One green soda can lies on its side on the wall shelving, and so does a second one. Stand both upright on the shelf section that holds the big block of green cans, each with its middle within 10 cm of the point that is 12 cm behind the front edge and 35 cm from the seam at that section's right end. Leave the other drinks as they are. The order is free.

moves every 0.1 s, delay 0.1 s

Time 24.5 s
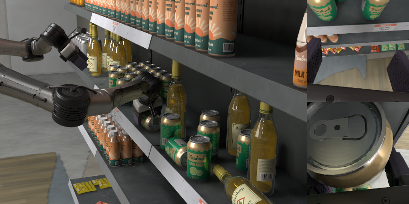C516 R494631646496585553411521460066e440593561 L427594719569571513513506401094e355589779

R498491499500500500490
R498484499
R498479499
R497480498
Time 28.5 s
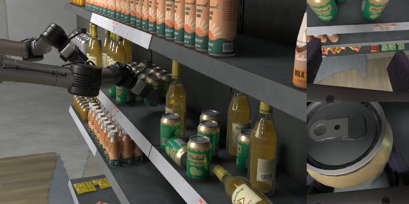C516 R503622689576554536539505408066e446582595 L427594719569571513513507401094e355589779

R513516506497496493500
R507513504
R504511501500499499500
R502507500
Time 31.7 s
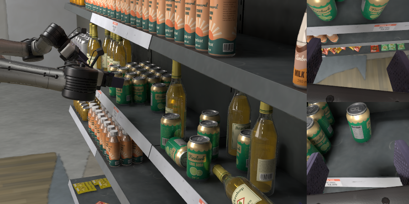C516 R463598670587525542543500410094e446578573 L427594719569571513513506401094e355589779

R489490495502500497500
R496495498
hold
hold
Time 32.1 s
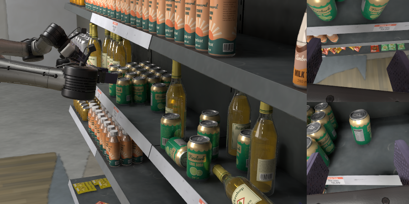C516 R460595669588522542543501410094e445578572 L427594719569571513513506401094e355589779

hold
R501499493
R503497484499501500500
R507494470499503500500
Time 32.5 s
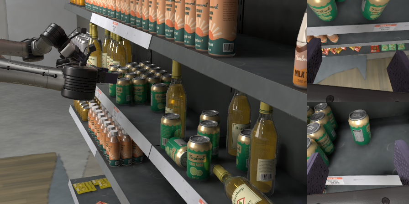C516 R461594666588522542543500410094e445577569 L427594720569571513513507401094e355589779

R509491459500504500500e491489461
R511489451501504500500
R511488448500504500500
R512489446500504500500
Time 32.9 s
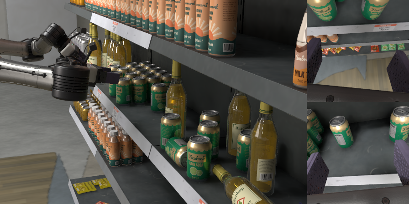C516 R465590647590522537538500407094e440573551 L427594719569571513513506401094e355589779

R512489446500504500500
R512489446500505500500
R512488446500505500500
R511488447500505500500
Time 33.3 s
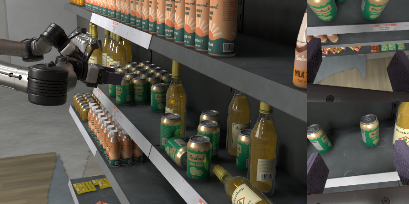C516 R470586625592522531532500405094e428570529 L427594719569571513512506401094e355589779

R511488446500504500500
R511489446500504500500
R512488445500505500500
R512489446500505500500
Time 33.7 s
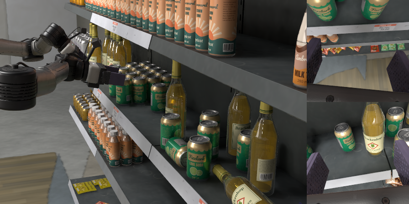C516 R475581603594522525526500403094e411568512 L427594719569571513512506401094e355589779

R512488446500504500500
R512489446500504500500
R511488446500505500500
R511488446500505500500
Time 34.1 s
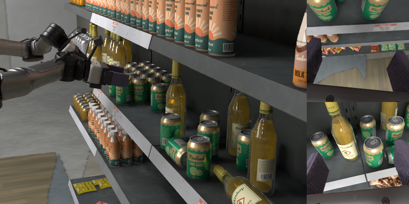C516 R480576581596522520520500402094e394567502 L427594719569571513513506401094e355589779

R511489447500505500500
R511489449500504500500
R510490453500504500500e475503492 Le500501500
R507492464
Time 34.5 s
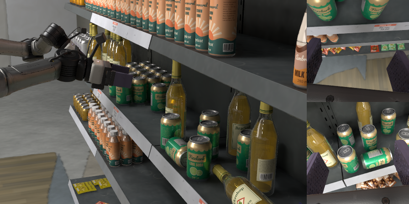C516 R484572560596522514514500401094e381566497 L427594719569571513513506401094e355589779

R505495477500502499500
R503498489
hold
hold
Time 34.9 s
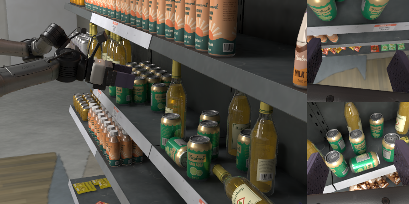C516 R486570554597522512513500401094e378567496 L427594719569571513513506401094e355589779

hold
hold
hold
R500500501
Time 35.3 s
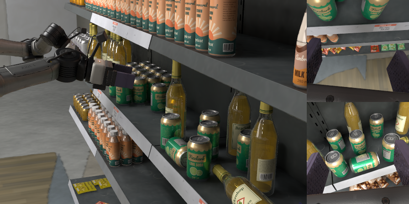C516 R486570554597522512512500401094e378567496 L427594719569571513513506401094e355589779

hold
hold
hold
R501503500501502502500
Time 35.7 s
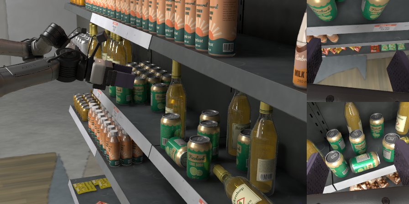C516 R486570554597522512512500401094e378567496 L427594719569571513513506401094e355589779

R504507500504503504500
R508512500507505507500
R511516499510507509500
R512518500512509511500
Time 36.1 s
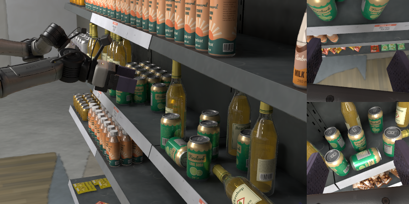C516 R488575554595529508505510401094e382567497 L427594719569571513513506401094e355589779

R513519500513510511497
R513520500514510512500
R513521500514510512500
R513521500513510512500
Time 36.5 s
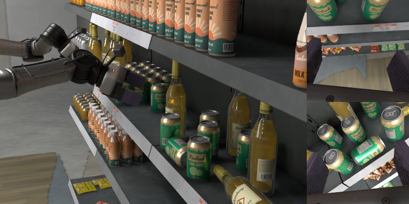C516 R494583554590544502488528405092e390566500 L427594719569571513513507401094e355589779

R513520500513510512500
R513520500513509511500
R513520501513509511500
R512520501513510512500
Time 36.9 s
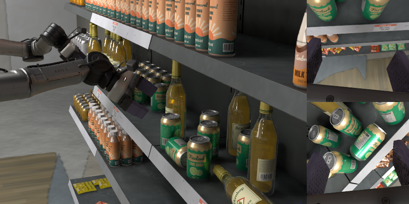C516 R499591554582558500471542414091e397566504 L427594719569571513513507401094e355589779

R512520501513510512500
R512520501513510512500
R513520501513509512497
R513519501514509511500
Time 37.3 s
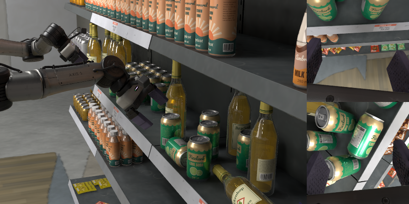C516 R504600555571571501451550428091e404567508 L427594719569571513513507401094e355589779

R512519501513510511496e516499510
R512520502513510512500e516499511
R512519502513509512500e517500511
R512520501514509512500
